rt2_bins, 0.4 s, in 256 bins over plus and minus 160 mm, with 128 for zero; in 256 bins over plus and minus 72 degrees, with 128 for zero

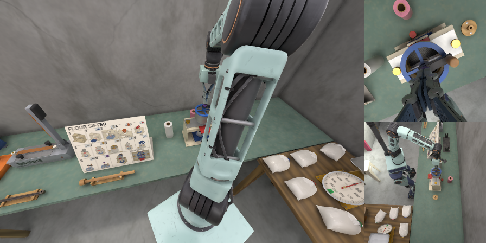R 388 -304 318, 0 0 -100, -50 -87 0, 0. Base. Camera -12 93 728, 59 -36 -73, -52 -85 0

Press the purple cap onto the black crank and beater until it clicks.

0 128 128 123 128 128 128 254 128 128 128
